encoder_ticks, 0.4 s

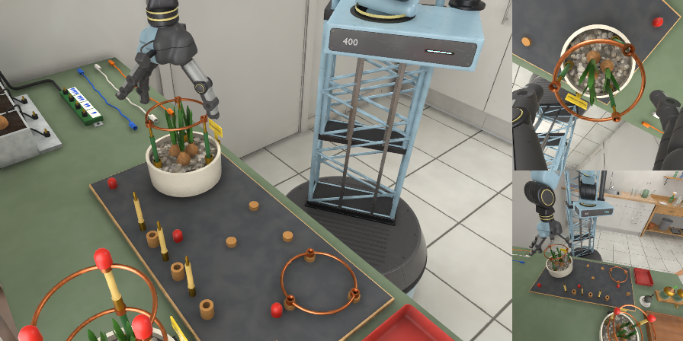R joints 25 29 -20 117 16 37 38, 478 -379 218, -1 1 -100, -8 -100 -1, 150, tips 0 -88 176, 30 123 159, 0 85 178, -30 125 157. Torso joints 563. Camera 1207 55 684, -74 -26 -62, -32 95 -1
2337,2376,1815,3384,2235,2474,2477,150,0,-88,176,30,123,159,0,85,178,-30,125,157,563

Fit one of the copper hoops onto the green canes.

2338,2376,1815,3384,2235,2474,2476,110,0,-65,180,30,121,159,0,50,182,-30,122,160,563
